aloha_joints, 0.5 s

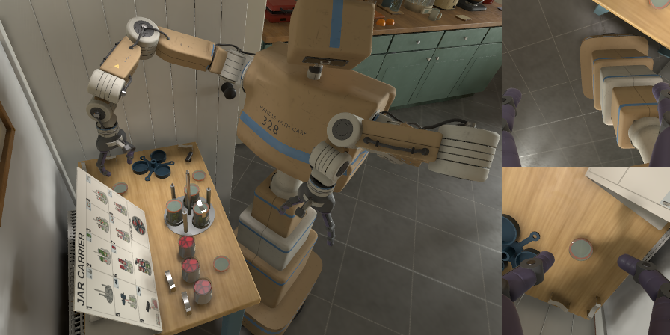R joints 119 44 -133 84 -69 23 130, 429 -418 173, -1 1 -100, 100 -5 -1, 63, tips 0 -40 145, 0 39 147. L joints 133 29 -107 129 -70 31 -80, 295 195 273, 0 0 -100, -1 -100 0, 126, tips 0 75 146, 0 -74 147. Torso joints 528. Base. Camera 817 322 955, -61 -37 -70, -60 79 10
[2.318, 0.498, -1.867, 2.248, -1.217, 0.534, -1.397, 1.00, 0.000, 0.075, 0.146, 0.000, -0.074, 0.147, 2.075, 0.762, -2.324, 1.464, -1.207, 0.395, 2.264, 0.50, 0.000, -0.040, 0.145, 0.000, 0.039, 0.147, 0.528, 0.000, 0.000, 0.000]

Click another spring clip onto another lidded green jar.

[2.320, 0.498, -1.866, 2.246, -1.218, 0.537, -1.398, 1.00, 0.000, 0.075, 0.146, 0.000, -0.074, 0.147, 1.913, 0.952, -2.285, 1.227, -1.204, 0.326, 2.192, 0.49, 0.000, -0.040, 0.146, 0.000, 0.039, 0.147, 0.527, 0.000, 0.000, 0.000]
